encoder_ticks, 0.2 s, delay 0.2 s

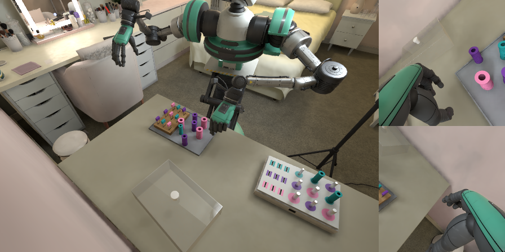R joints -4 63 48 129 74 -98 18, 382 -404 307, 0 0 -100, 100 0 0, 96, tips 15 -12 123, 21 106 124, 4 106 125, -13 107 122, -28 104 102. L joints 79 49 -85 121 43 -70 63, 478 82 116, -1 1 -100, -97 26 1, 28, tips 15 -17 124, 15 -76 125, 7 -44 74, -10 -40 66, -21 -39 60. Torso joints 235. Base. Camera 1023 209 719, -62 -30 -73, -42 91 -2
2003,2769,2596,3516,2893,934,2251,96,15,-12,123,21,106,124,4,106,125,-13,107,122,-28,104,102,2952,2607,1081,3426,2540,1248,2760,28,15,-17,124,15,-76,125,7,-44,74,-10,-40,66,-21,-39,60,235,0,0,2048

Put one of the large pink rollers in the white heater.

2003,2769,2596,3517,2893,933,2252,96,15,-12,123,21,106,124,4,106,125,-13,107,122,-28,104,102,2945,2466,1060,3360,2523,1262,2733,28,15,-17,124,15,-76,125,7,-44,74,-10,-40,66,-21,-39,59,235,0,0,2048
